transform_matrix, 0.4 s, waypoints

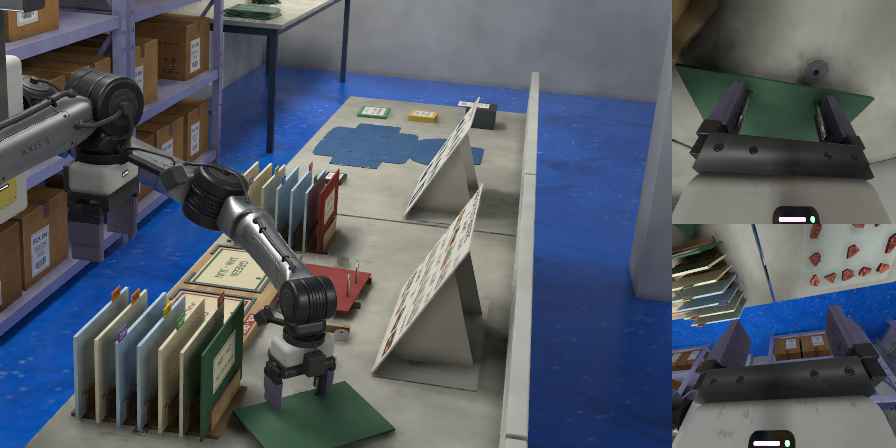R 420 -280 412, 0 0 -100, 0 -100 0, 94. L 606 60 43, -7 7 -100, 71 71 0, 85. Base. Camera 913 -1391 862, -17 93 -33, 98 20 6
right matrix: 1.000 0.000 0.000 0.420 0.000 -1.000 0.000 -0.280 0.000 0.000 -1.000 0.412; gripper: 0.094
left matrix: -0.706 0.705 -0.065 0.606 0.702 0.709 0.066 0.060 0.093 0.001 -0.996 0.043; gripper: 0.085
base: 0.000 0.000 0.000

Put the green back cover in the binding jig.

left matrix: -0.353 0.935 -0.025 0.634 0.933 0.353 0.064 0.163 0.069 0.000 -0.998 0.152; gripper: 0.076
